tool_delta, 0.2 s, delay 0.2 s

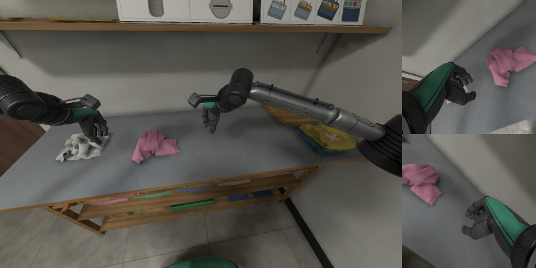R 39 321 388, 0 100 0, -34 0 94, 26, tips 15 26 125, 21 67 126, 4 67 125, -13 67 122, -28 69 109. L -327 316 322, 0 100 0, 17 0 -99, 25, tips 15 -27 125, 21 -67 125, 4 -67 125, -12 -68 122, -28 -70 109. Base. Head -9 34. Camera 1283, 1 68 74, 100 -2 0

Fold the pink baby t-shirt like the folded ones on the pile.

R500500500500500501499t500500500i500500500m500500500r500500500l500500500 L517500510500499485510t500505500i500495500m500495500r500495500l500495500 B500500500 E499500
